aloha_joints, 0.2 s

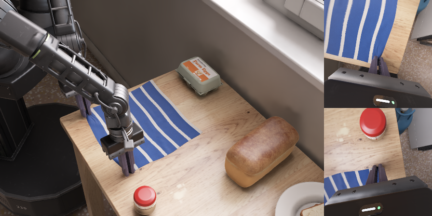R joints 27 36 11 97 -48 41 59, 549 -387 15, 13 -12 -98, -70 -72 -1, 8. L joints -61 54 -10 106 -12 27 21, 350 -195 15, 13 -12 -98, -69 -72 -1, 7. Torso joints 527. Camera 736 -970 943, -11 67 -73, 98 20 4
[-1.068, 0.935, -0.174, 1.857, -0.217, 0.479, 0.365, 0.07, 0.479, 0.621, 0.198, 1.694, -0.836, 0.714, 1.029, 0.07, 0.527]

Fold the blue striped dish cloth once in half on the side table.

[-1.048, 0.937, -0.167, 1.857, -0.216, 0.477, 0.352, 0.02, 0.472, 0.638, 0.196, 1.676, -0.836, 0.727, 1.030, 0.03, 0.527]
